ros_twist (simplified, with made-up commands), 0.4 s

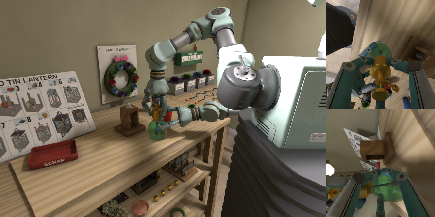R 321 437 76, -1 98 -21, -50 -19 -85, 49, tips 0 -8 147, 9 3 147, -69 39 148. L 284 444 130, 0 0 -100, -12 99 0, 37, tips 0 25 146, 23 -13 146, -23 -14 146. Base. Camera -471 429 450, 93 -1 -37, 0 -100 2

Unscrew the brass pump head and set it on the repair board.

right_twist: {linear: {x: 0.000, y: 0.000, z: 0.000}, angular: {x: 0.00, y: 0.00, z: 0.00}}
right_gripper: {position: 0.034}
right_thumb: {thumb_x: 0.000, thumb_y: 0.000, thumb_z: 0.000}
right_index: {index_x: 0.000, index_y: 0.000, index_z: 0.000}
right_middle: {middle_x: 0.000, middle_y: 0.000, middle_z: 0.000}
left_twist: {linear: {x: -0.001, y: 0.000, z: 0.001}, angular: {x: 0.01, y: -0.01, z: 2.09}}
left_gripper: {position: 0.022}
left_thumb: {thumb_x: 0.000, thumb_y: 0.000, thumb_z: 0.000}
left_index: {index_x: 0.000, index_y: 0.000, index_z: 0.000}
left_middle: {middle_x: 0.000, middle_y: 0.000, middle_z: 0.000}
cmd_vel: {linear: {x: 0.000, y: 0.000}, angular: {z: 0.000}}
